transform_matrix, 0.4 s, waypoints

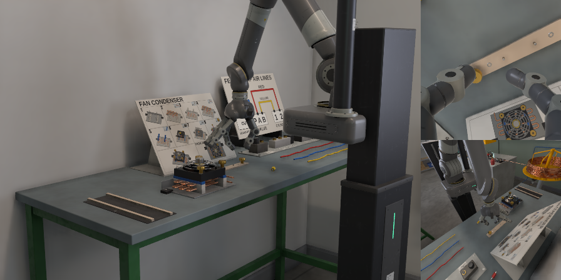R 461 37 91, -1 0 -100, 43 90 0, 35, tips 0 -30 175, 30 124 157, 0 28 178, -30 123 159. Base. Camera -866 1416 466, 72 -67 -18, -68 -73 0
matrix: -0.904 0.428 -0.005 0.461 0.428 0.904 -0.002 0.037 0.004 -0.004 -1.000 0.091; gripper: 0.035; thumb: 0.000 -0.030 0.175; index: 0.030 0.124 0.157; middle: 0.000 0.028 0.178; ring: -0.030 0.123 0.159
base: 0.000 0.000 0.000

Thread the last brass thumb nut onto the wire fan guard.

matrix: -0.997 0.076 -0.001 0.486 0.076 0.997 -0.002 -0.002 0.000 -0.002 -1.000 0.064; ring: -0.030 0.125 0.157
